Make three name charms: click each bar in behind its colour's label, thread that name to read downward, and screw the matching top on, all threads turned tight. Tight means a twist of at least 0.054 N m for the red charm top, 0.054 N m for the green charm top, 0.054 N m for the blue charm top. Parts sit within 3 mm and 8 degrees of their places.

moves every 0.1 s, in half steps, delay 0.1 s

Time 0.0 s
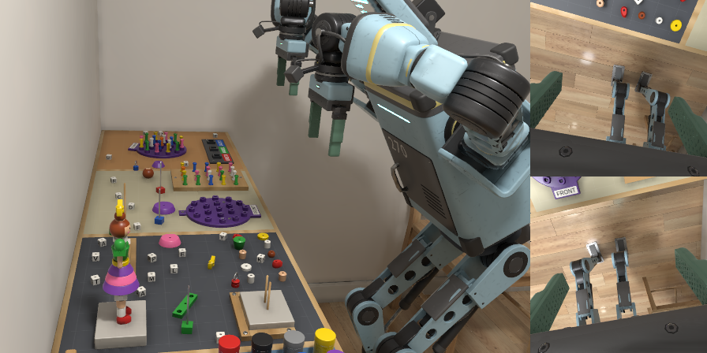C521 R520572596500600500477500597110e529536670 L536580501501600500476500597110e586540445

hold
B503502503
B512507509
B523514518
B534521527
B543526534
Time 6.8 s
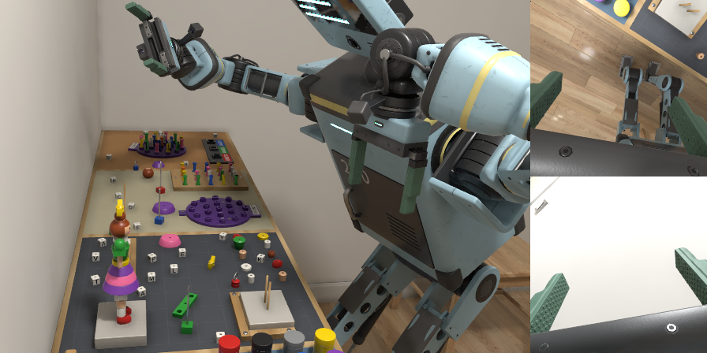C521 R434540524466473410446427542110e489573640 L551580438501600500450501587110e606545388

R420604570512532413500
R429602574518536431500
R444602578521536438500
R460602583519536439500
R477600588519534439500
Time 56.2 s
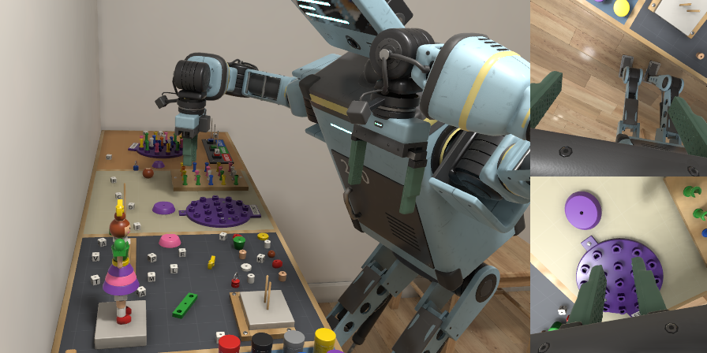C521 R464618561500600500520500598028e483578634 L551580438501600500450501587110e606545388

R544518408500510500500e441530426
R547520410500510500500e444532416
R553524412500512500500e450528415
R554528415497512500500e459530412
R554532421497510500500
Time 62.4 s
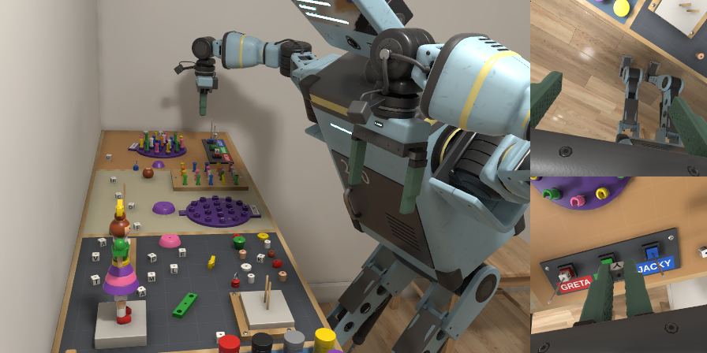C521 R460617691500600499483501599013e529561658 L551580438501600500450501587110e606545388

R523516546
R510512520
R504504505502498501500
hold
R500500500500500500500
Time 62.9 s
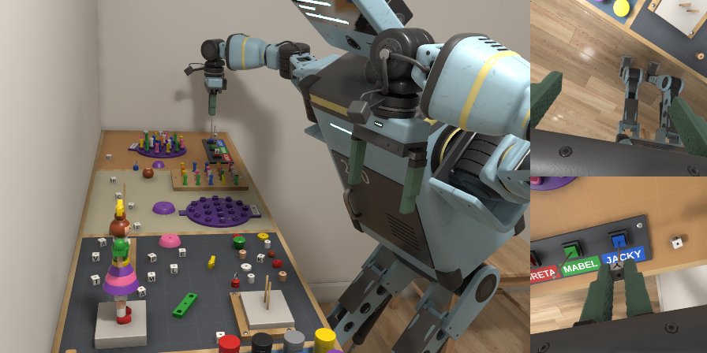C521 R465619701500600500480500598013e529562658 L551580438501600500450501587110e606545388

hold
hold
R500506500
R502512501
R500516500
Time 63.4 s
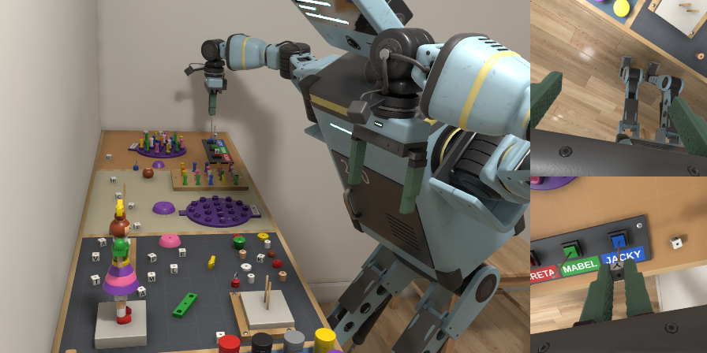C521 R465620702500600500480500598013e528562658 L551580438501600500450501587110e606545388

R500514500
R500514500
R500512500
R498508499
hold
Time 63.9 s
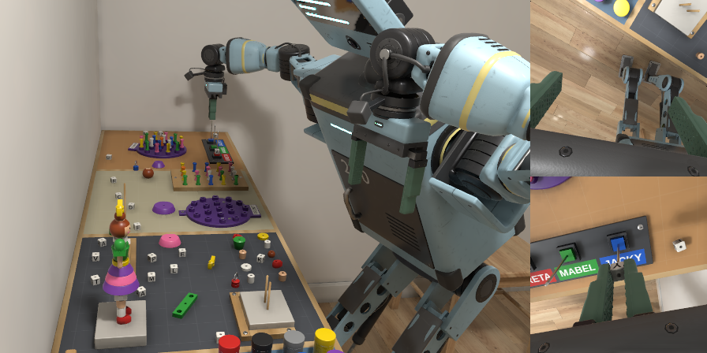C521 R465624702500600500480500598013e528563658 L551580438501600500450501587110e606545388

hold
hold
R500526500
R500550500
R500560500
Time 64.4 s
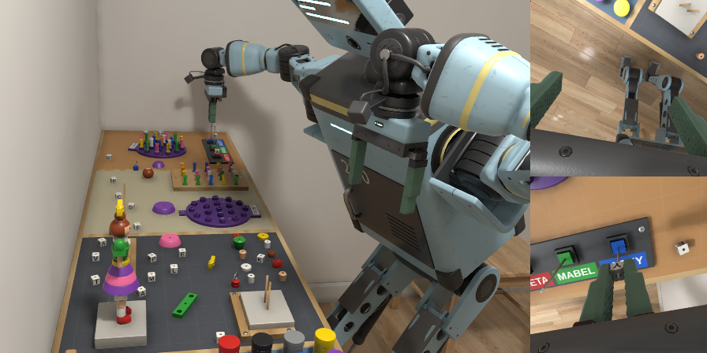C521 R465629701500600500480500598013e528565658 L551580438501600500450501587110e606545388

R500556500e493524502
R500546500
R500536500
R500520500
R500508500500500500515
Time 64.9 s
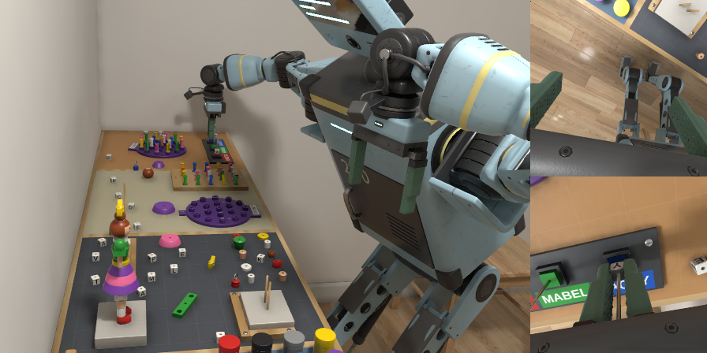C521 R465641701500600500480500598013e527569658 L551580438501600500450501587110e606545388

hold
hold
hold
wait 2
R500462500
R500424500500500500495
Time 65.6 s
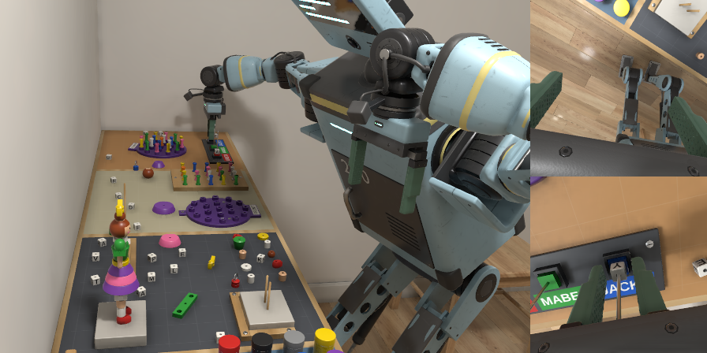C521 R465641701500600500480500598028e527569658 L551580438501600500450501587110e606545388

R499406494
R494406482501498498500
R479432448501492498500
R468462414500488500500
R465480399500486500500
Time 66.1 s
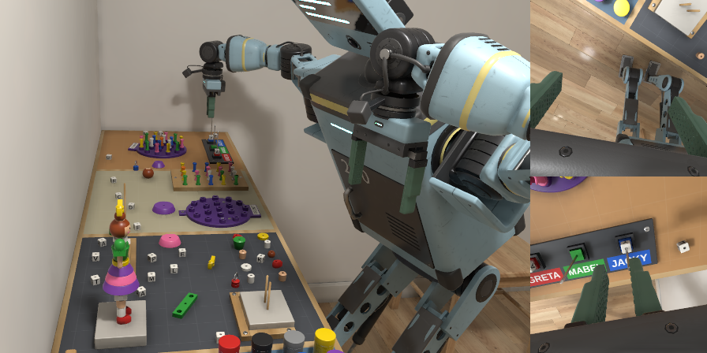C521 R462619694500600500476500597023e531561658 L551580438501600500450501587110e606545388

R467488396498486499500
R468492394498486499500
R470492393499486502500e490506500
R474494394499486502500
R478496394498486499500
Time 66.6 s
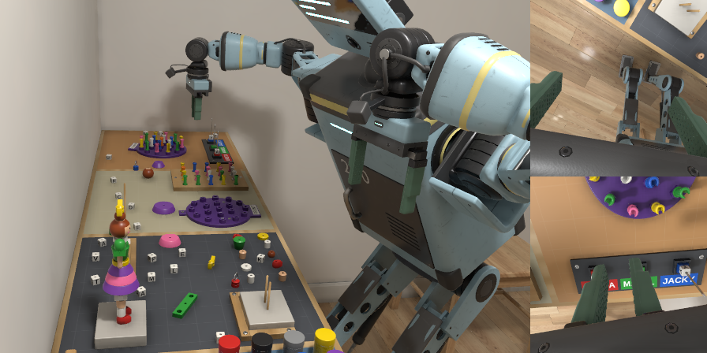C521 R453615665500600500464500593023e529561658 L551580438501600500450501587110e606545388

R482496392498486499500
R484496391500488500500
R489498390500488500500
R494500391498486499500
R498500392497486500500e462516491
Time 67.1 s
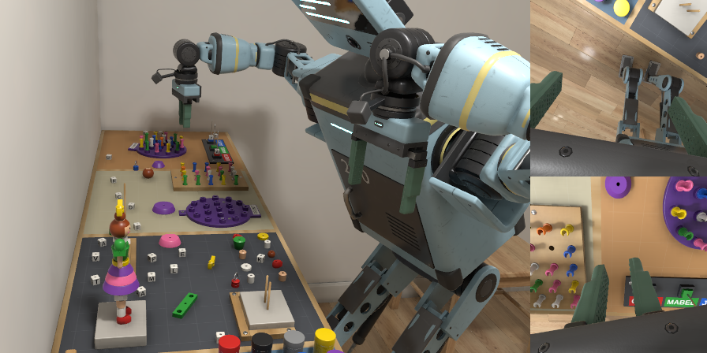C521 R449615638500600501453499588023e523561657 L551580438501600500450501587110e606545388

R499500390497486500500e456522488
R504500391500486500500
R508502392500486500500
R514504391500486500500
R518502392498486499500
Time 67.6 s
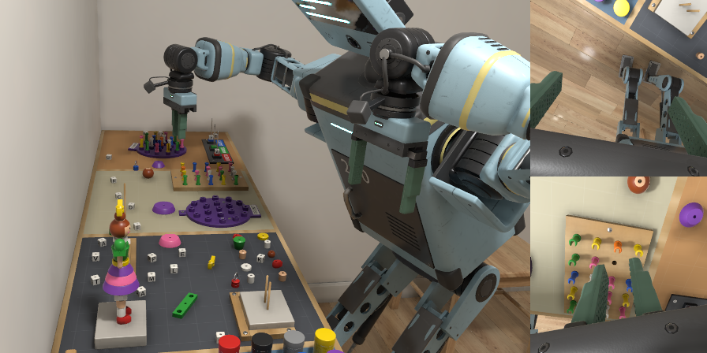C521 R449615609500600501442500581023e511566653 L551580438501600500450501587110e606545388

R522504393498486499500
R527504394498486499500
R531506395500486500500
R535506396500486500500
R540508400500486500500
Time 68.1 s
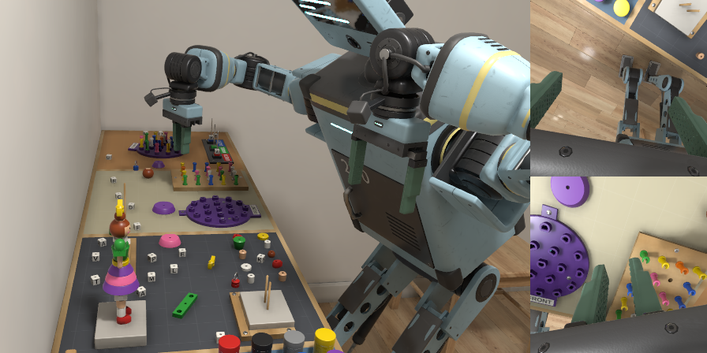C521 R456616576500600501431499572023e490574641 L551580438501600500450501587110e606545388

R542508401497488500500
R546508402498488499500e438524434
R551508402500486500500
R554510405500486500500
R557512407498486499500
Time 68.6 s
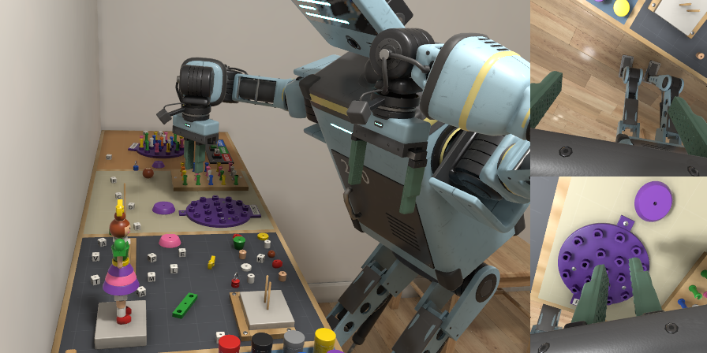C521 R469618549500600501422499563023e473582621 L551580438501600500450501587110e606545388

R562514411498486499500e454520403
R564514411500486500500e456502400
R565516414500486500500e464500396
R568518416498486499500e473496395
R571520418498486499500e480492393
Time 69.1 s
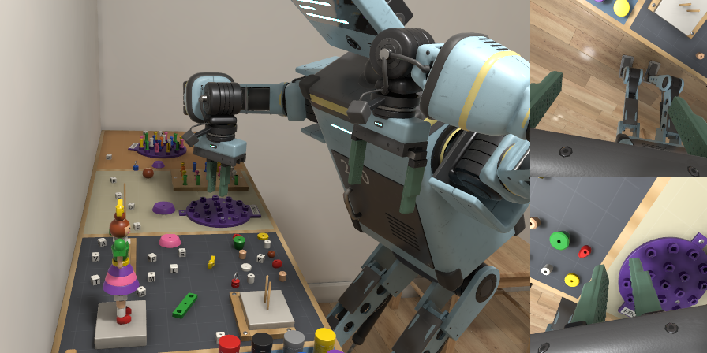C521 R484622527499600501415499553023e463584599 L551580438501600500450501587110e606545388

R571522421500486500500e486504391
R572528424500486500500e496518391
R570534433498488499500e507524399
R556534447498490499500
R542530462498492499500
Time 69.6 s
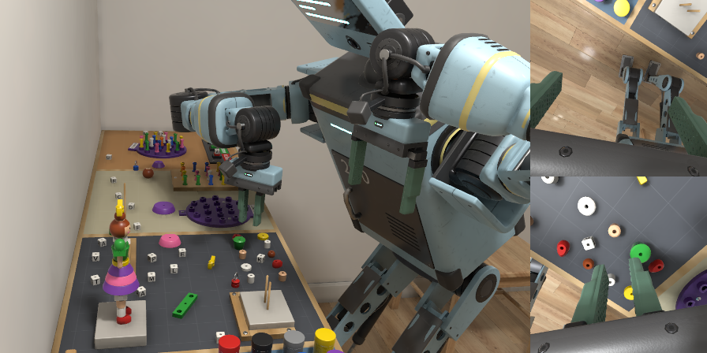C521 R504630505499600501409499541023e462587565 L551580438501600500450501587110e606545388

R522518479
R505506494500498500500
hold
hold
R500520500497498500500
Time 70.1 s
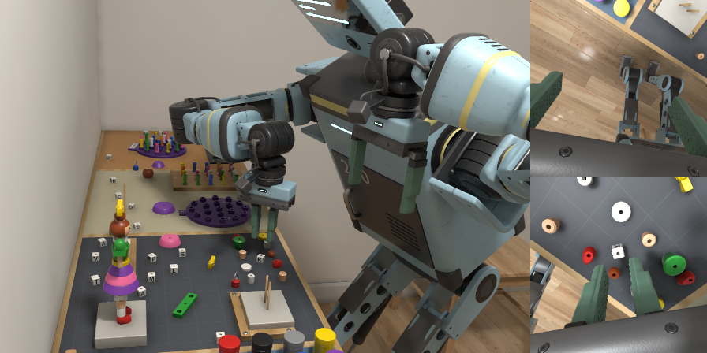C521 R508633501499600501408499538023e463589561 L551580438501600500450501587110e606545388

R502542501
R502550501500498500500
R500546500500498500500
R500536500500498500500
R499526502
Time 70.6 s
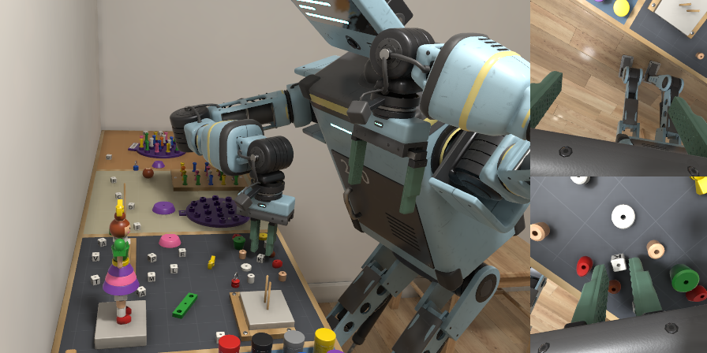C521 R508644501499600501407499536023e464595563 L551580438501600500450501587110e606545388

hold
R500504500
hold
R500500500500500500484
hold
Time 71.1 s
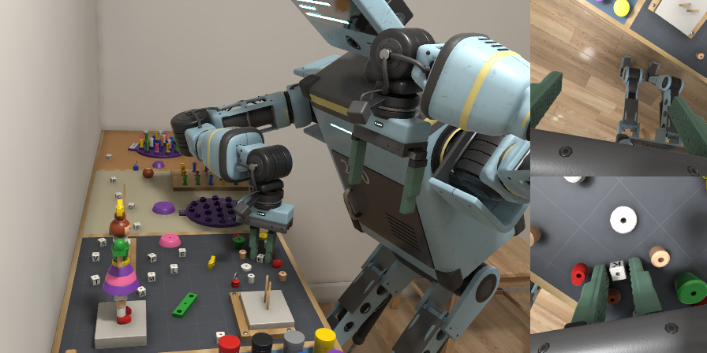C521 R508646501499600501407499536022e464596563 L551580438501600500450501587110e606545388

hold
hold
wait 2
R494466505500502500500
R481434515500506500500
R459434536500510500500e482454552
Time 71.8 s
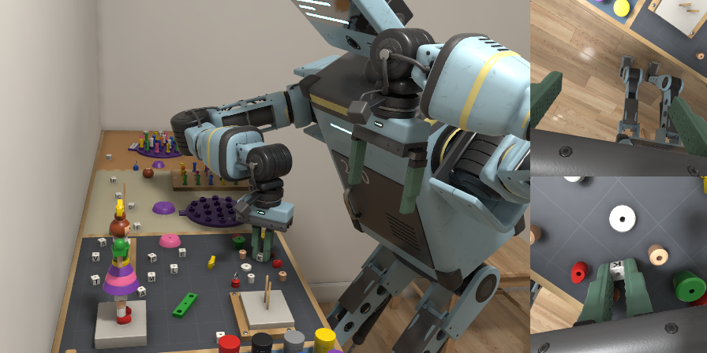C521 R507641502499600500407499537013e463593565 L551580438501600500450501587110e606545388

R440448557500512500500
R428458570500514500500
R425468576503514500500
R426474579503514500500
R429478582500514500500
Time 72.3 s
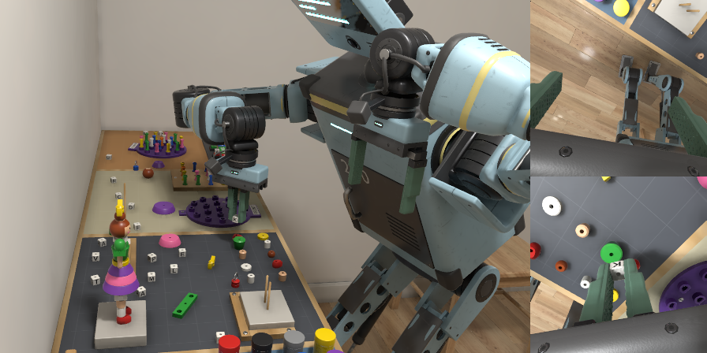C521 R490629519500600501412500548013e462584592 L551580438501600500450501587110e606545388

R431482586500514500500
R432484587502514501500e536474607
R435484586502514501500
R437484588500514500500
R442486591500514500500
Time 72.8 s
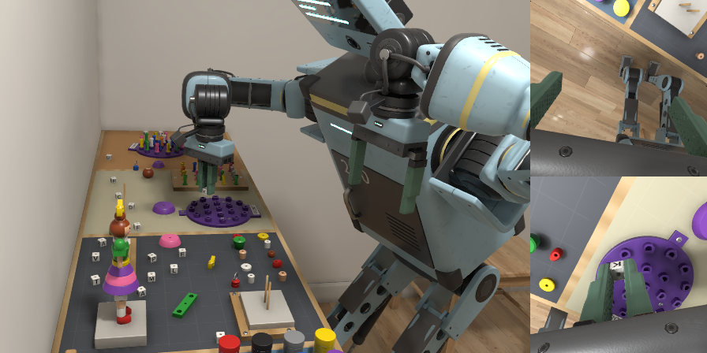C521 R472624543500600500420500559013e473578621 L551580438501600500450500587110e606545388

R443488595502514501500
R449490598502514501500
R454490598500514500500
R455490600500514500500
R459490602502514501500
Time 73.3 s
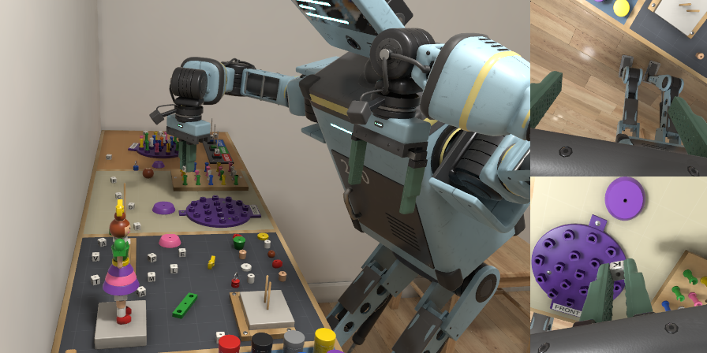C521 R458620569500600499428501570013e490574641 L551580438501600500450500587110e606545388

R465492604502514501500
R469492605500514500500
R473492606500514500500
R479494608502514501500e555492530
R482494608502514501500
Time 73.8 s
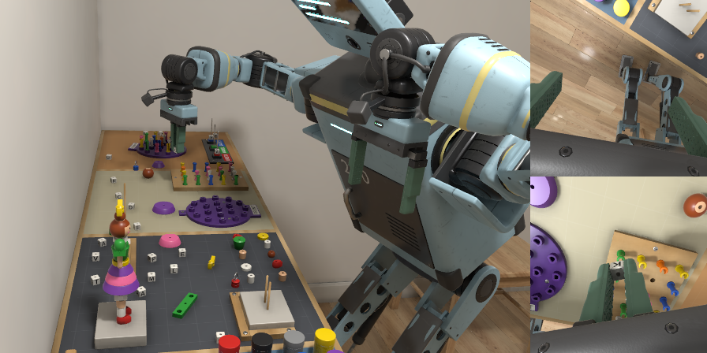C521 R450618598500600499438501579013e507569652 L551580438501600500450501587110e606545388

R486494609500514500500
R492496611501514498500
R495496610502514501500
R500496611502514501500
R505496611500514500500e541498512
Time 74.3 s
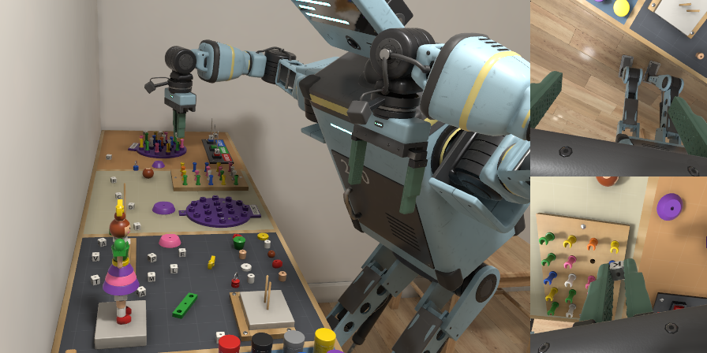C521 R447617628500600499449501586013e520566657 L551580438501600500450501587110e606545388

R510498611500514500500e535502510
R512500608501514498500
R516500609503514500500
R522498608502514501500
R525498608500514500500
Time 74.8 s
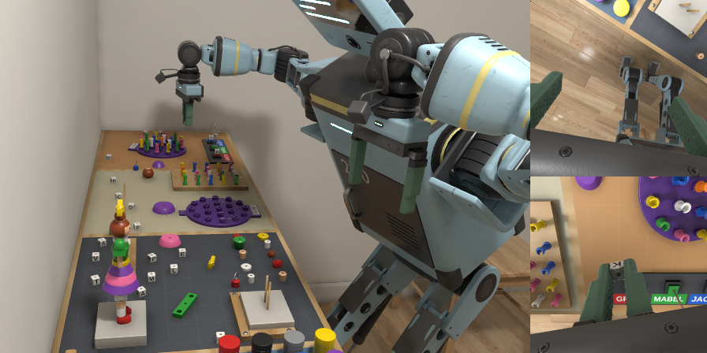C521 R450617655500600499460501591013e527566658 L551580438501600500450501587110e606545388

R526500606500514500500
R530502605502514501500e513504503
R533502604503514500500e510504500
R537502602501512498500e497504500
R536504597500512500500
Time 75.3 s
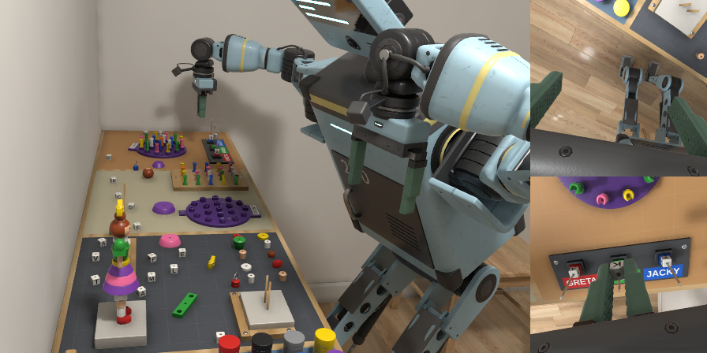C521 R460617687500600499473501596013e530566659 L551580438501600500450501587110e606545388

R528512575502510501500
R520518549503508500500
R510512523
hold
hold
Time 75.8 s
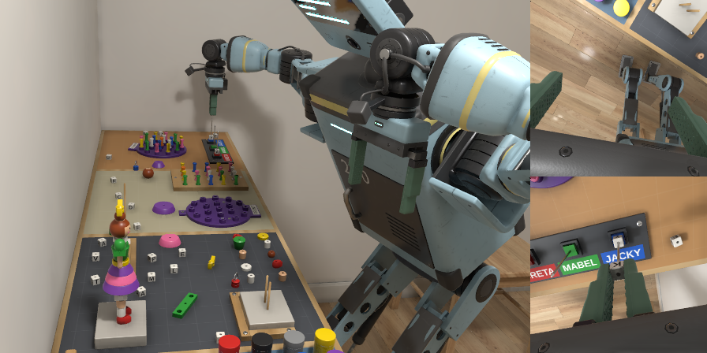C521 R466620702500600500480500598013e529566659 L551580438501600500450501587110e606545388

hold
hold
R500506500
R500512500
R498514499
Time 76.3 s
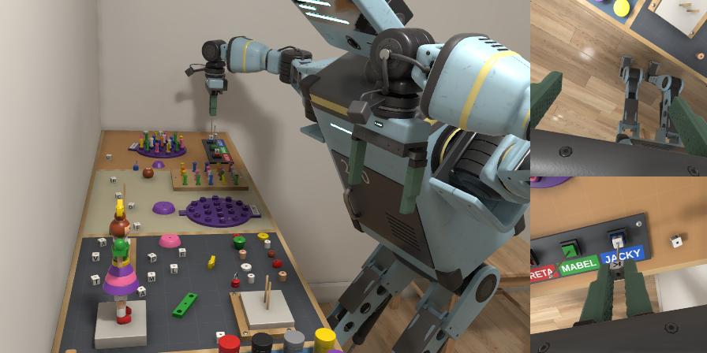C521 R466621702500600500480500598013e529567659 L551580438501600500450501587110e606545388

R498514499
R500514500
R500514500
hold
hold
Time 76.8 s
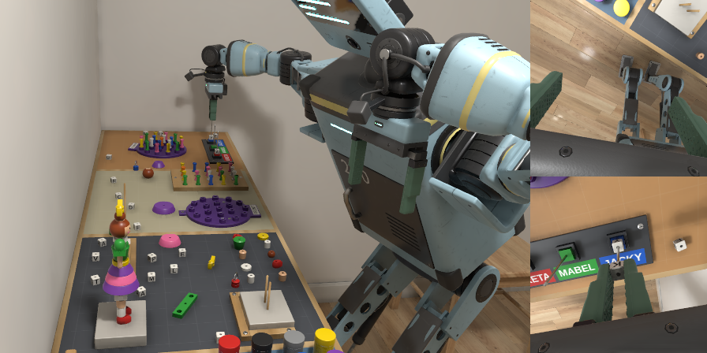C521 R466624702500600500480500598013e529568659 L551580438501600500450501587110e606545388

R500500500
hold
R500506500
R500530500
R500556500
R498560499
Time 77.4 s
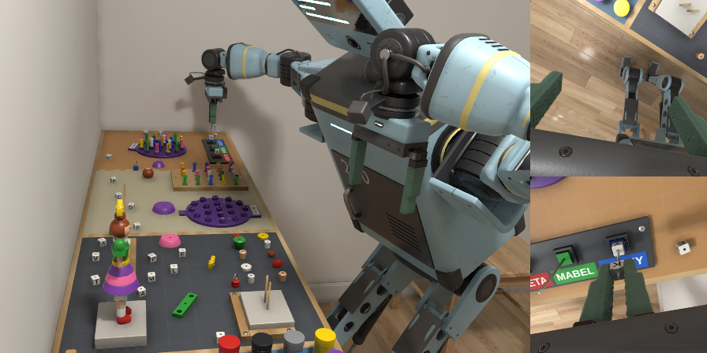C521 R466631701500600500480500598013e529569659 L551580438501600500450501587110e606545388

R498548499
R500528500
R500512500499500502515
hold
R500500500500500500500
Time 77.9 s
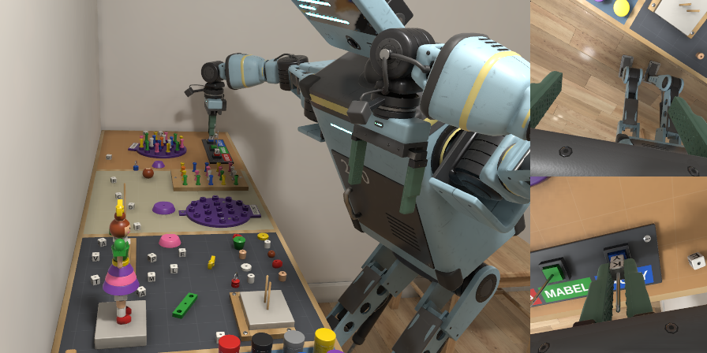C521 R466638701500600499480501598013e529571659 L551580438501600500450501587110e606545388

hold
hold
hold
hold
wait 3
R500462500
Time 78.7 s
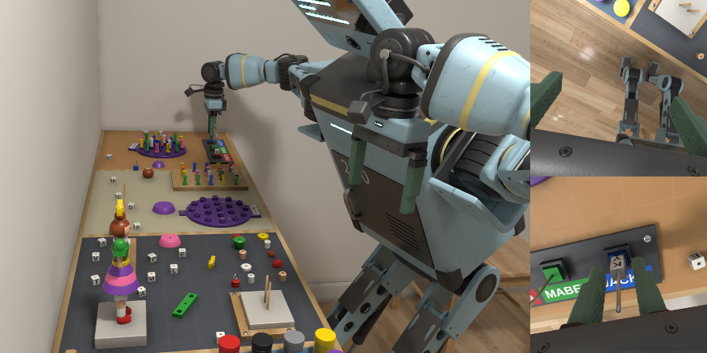C521 R466638701500600499480501598028e528571659 L551580438501600500450501587110e606545388

R498426499
R495412484
R485418463500498500500
R475440435500496500500e513488500
R466466410500494500500
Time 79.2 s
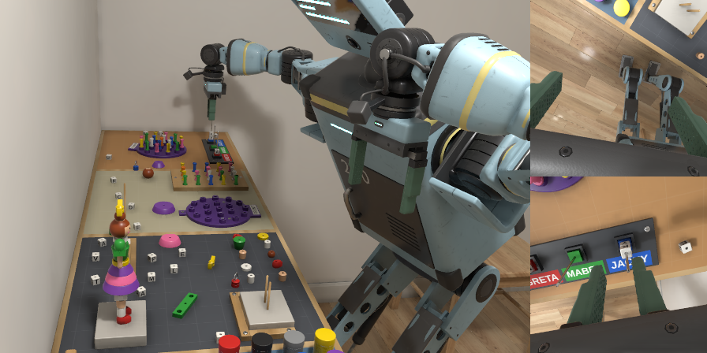C521 R463619696499600500479500598028e531566659 L551580438501600500450501587110e606545388

R461482396500494500500
R461490396498494499500
R461494396498494499500
R461496396
R463498395500496500500
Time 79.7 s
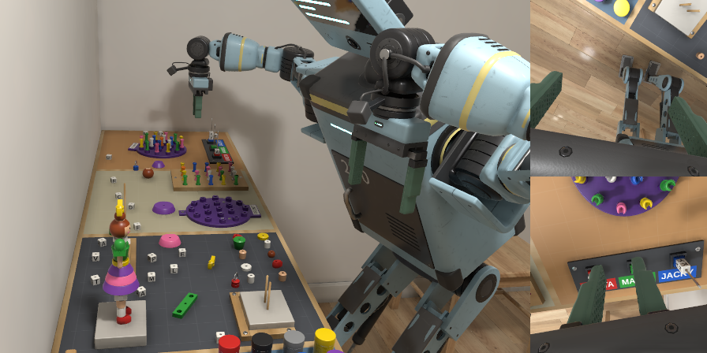C521 R453615669500600500474500596028e528565658 L551580438501600500450501587110e606545388

R463500395500494500500e462512493
R461500396500494500500
R460502398497494500500
R461506396497494500500
R461506396500494500500
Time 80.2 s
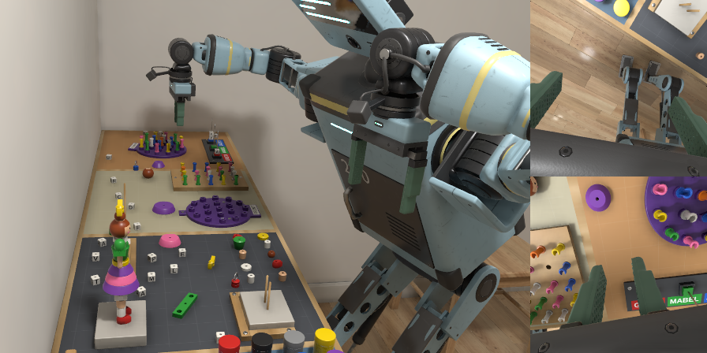C521 R443615643500600500469500595028e518567656 L551580438501600500450501587110e606545388

R461508396500494500500
R461510396
R463512398500496500500
R463514398500494500500
R462516399499494502500
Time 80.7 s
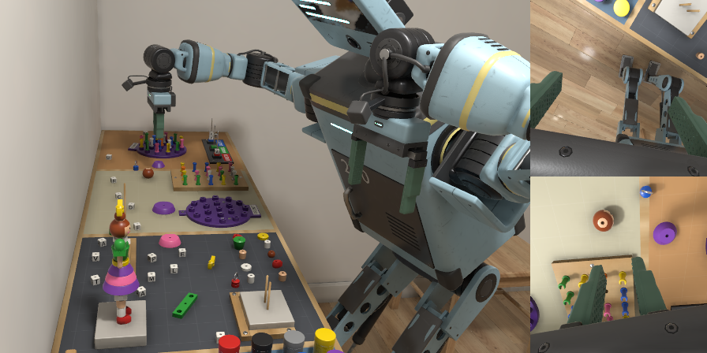C521 R432618612500600500464500593028e497571646 L551580438501600500450501587110e606545388

R462518399499494502500
R462524399500494500500
R463528401500494500500
R465536405500494500500e444514439
R468542411e451514439
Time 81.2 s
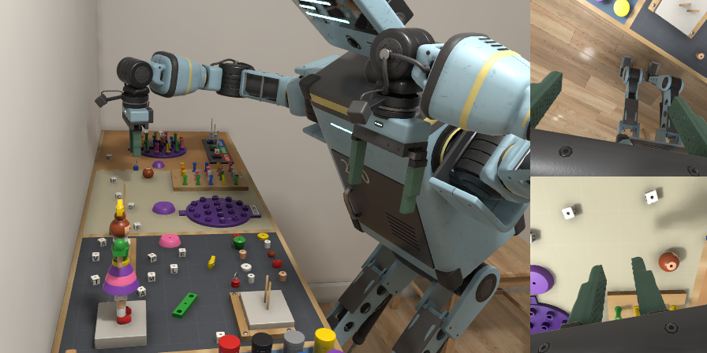C521 R422623587500600500460500592028e482577633 L551580438501600500450501587110e606545388

R474542432499496502500
R483540456
R490524480
R498508493
R500500500
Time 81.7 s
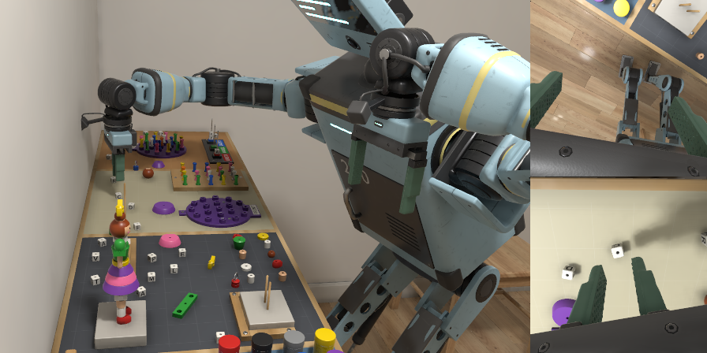C521 R416633571500600500457500590028e473581622 L551580438501600500450501587110e606545388

hold
R500504500500498500500
R500520500
R502540501500496500500
R502548501
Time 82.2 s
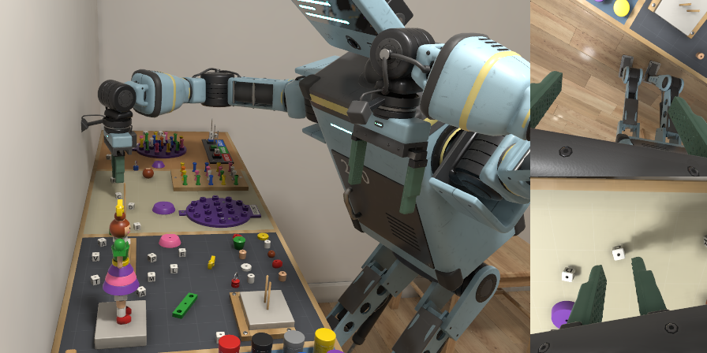C521 R416635571500600500456500590028e473581622 L551580438501600500450501587110e606545388

R500548500500498500500
R500538500
R500524500
R500512500
hold
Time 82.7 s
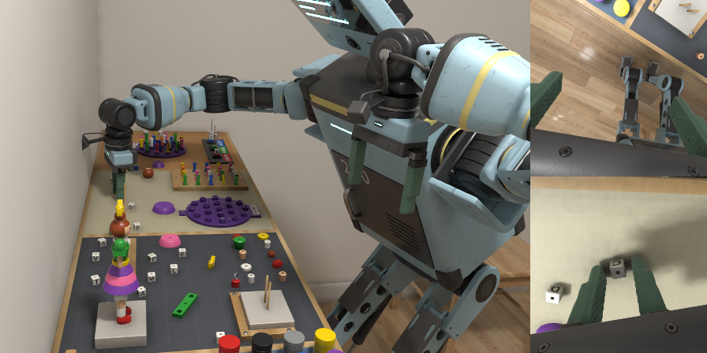C521 R416646572500600500455500589028e474585621 L551580438501600500450501587110e606545388

hold
R500498500500500500479
hold
hold
hold
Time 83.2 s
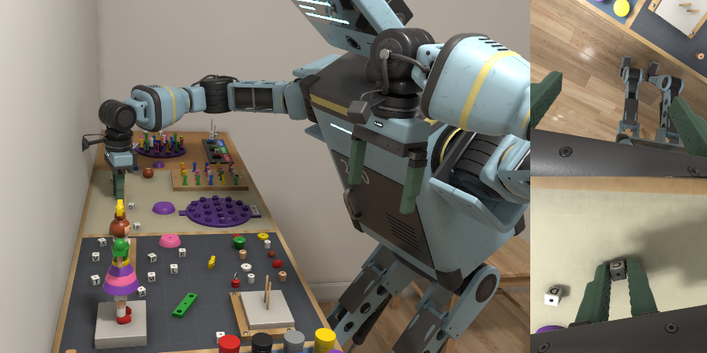C521 R416646572500600500455500589013e474585621 L551580438501600500450501587110e606545388

hold
hold
R502466504
R505434514
R515426539500504500500
R526436568500506500500
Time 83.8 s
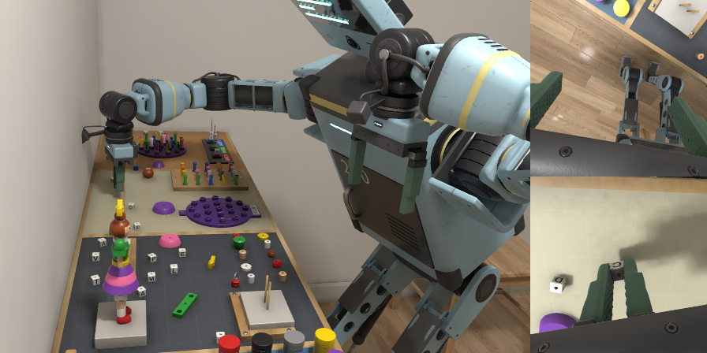C521 R416639573500600500455500589013e474583623 L551580438501600500450501587110e606545388

R530450585500506500500
R534460590500506497500
R536468594500506497500
R535474595500504500500
R535478595500504500500
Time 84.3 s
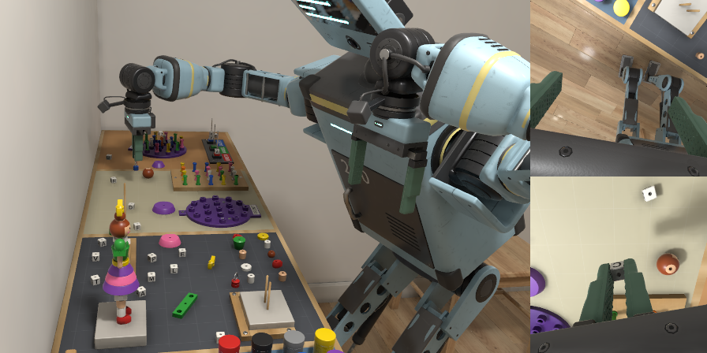C521 R426625597500600500460500592013e491574642 L551580438501600500450501587110e606545388

R536480597501506498500
R535482598501506498500
R535486598500506500500e565482538
R537488599500506500500e564486532
R537488599500506500500e560486527
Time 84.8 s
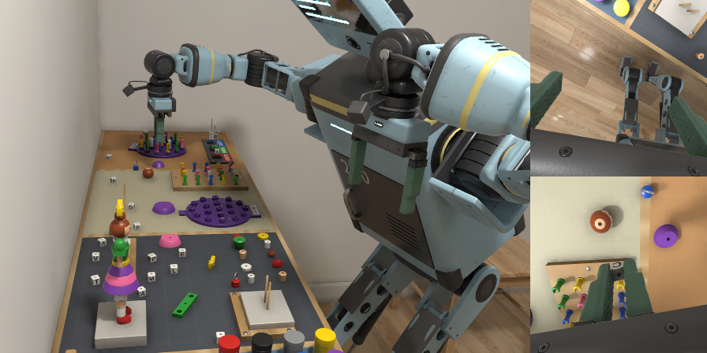C521 R435620621500600500464500593013e505569651 L551580438501600500450501587110e606545388

R537490599500506500500e558486523
R535490598500506500500
R535492598500506500500
R536494597501506498500
R537494599503506500500
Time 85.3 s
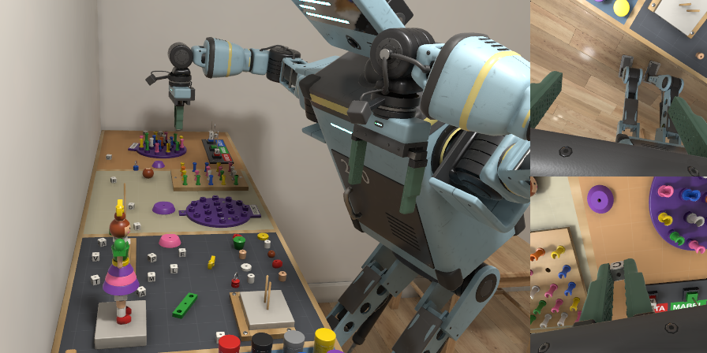C521 R446618651500600499470501595013e523565657 L551580438501600500450501587110e606545388

R537494599502506501500
R537496599500506500500e529498505
R537498599e522506504
R535498598501504498500
R535500598503506500500
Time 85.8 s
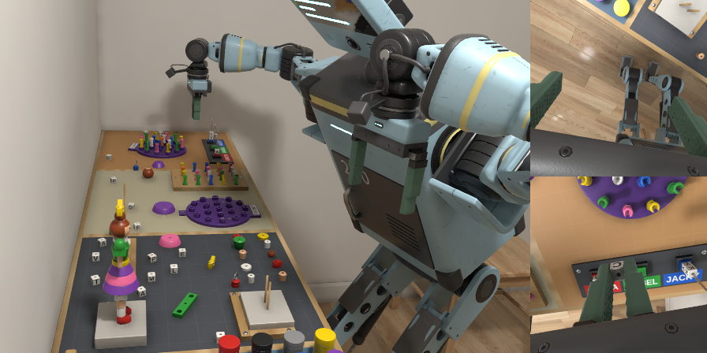C521 R455617675500600499474501597013e530564659 L551580438501600500450501587110e606545388

R536504597502506501500
R534504590500506500500
R524512570
R516518545503502500500
R507512521
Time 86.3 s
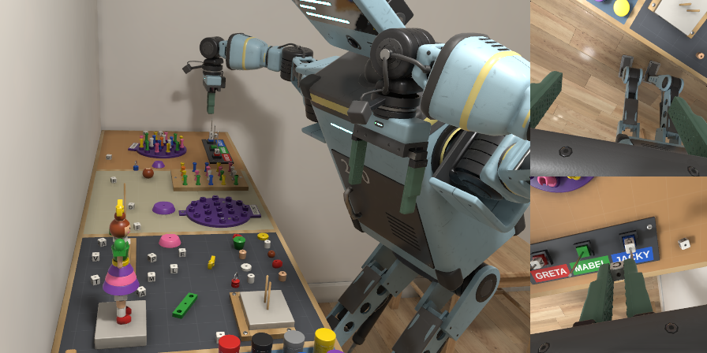C521 R465618699500600499479501598013e529565659 L551580438501600500450501587110e606545388

R502504507
hold
hold
R498506499498502499500
R500514497
R501516498499500502500
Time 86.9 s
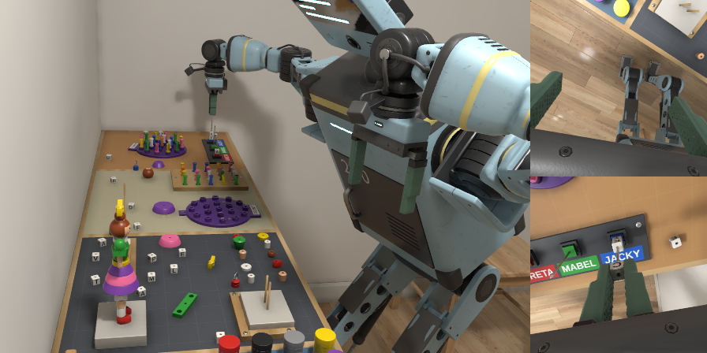C521 R466620702500600499480501598013e529565659 L551580438501600500450501587110e606545388

R500514500
R500512500
R498512499
R500510500
R500504500
